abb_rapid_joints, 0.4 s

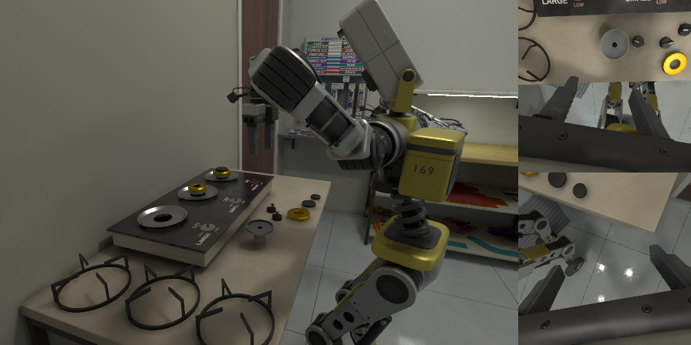R joints 115 115 -93 121 -69 93 -43, 275 -413 235, 28 38 -88, 81 -59 0, 110. L joints -13 121 40 121 -51 93 -128, 309 271 329, -1 0 -100, 10 -99 0, 66. Torso joints 401. Base. Camera -187 874 517, 61 -73 -32, -77 -64 2
T_ROB_R: MoveAbsJ [115.3,115.4,-92.7,121.0,-68.5,93.0,-42.8], vmax, fine, tool0;
T_ROB_R: g_MoveTo 109.9;
T_ROB_L: MoveAbsJ [-13.3,121.4,39.8,120.9,-51.1,92.9,-127.6], vmax, fine, tool0;
T_ROB_L: g_MoveTo 65.9;
Set_torso [400.6];
Set_base [0.0,0.0,0.0];

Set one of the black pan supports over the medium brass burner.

T_ROB_R: g_MoveTo 110.0;
T_ROB_L: MoveAbsJ [-6.6,117.8,30.8,112.1,-50.3,100.1,-107.4], vmax, fine, tool0;
T_ROB_L: g_MoveTo 18.7;
